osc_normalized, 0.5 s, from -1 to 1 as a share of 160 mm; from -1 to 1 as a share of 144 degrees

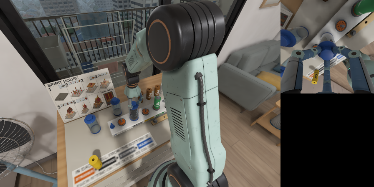R 425 -85 202, 0 0 -100, -100 -10 0, 36, tips 0 -26 146, 22 13 146, -23 12 146. Base. Camera 34 160 749, 56 -43 -71, -61 -79 0

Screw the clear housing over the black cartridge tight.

[-0.002, -0.001, -0.005, 0.000, 0.000, 0.357, 0.31, 0.000, -0.040, 0.009, 0.038, 0.022, 0.008, -0.029, 0.021, 0.003, 0.000, 0.000, 0.000]
